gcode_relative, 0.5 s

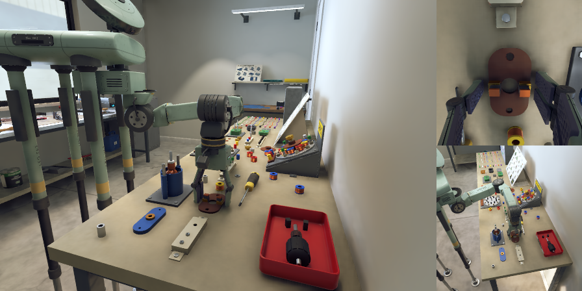R 515 -376 19, 0 0 -100, -94 35 0, 72. Base. Camera 509 -975 331, 3 96 -26, 100 -3 1

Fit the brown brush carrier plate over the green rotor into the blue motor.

G91 G1 X0.0 Y0.0 Z-0.9 A0.0 B0.0 C0.0 S52.2
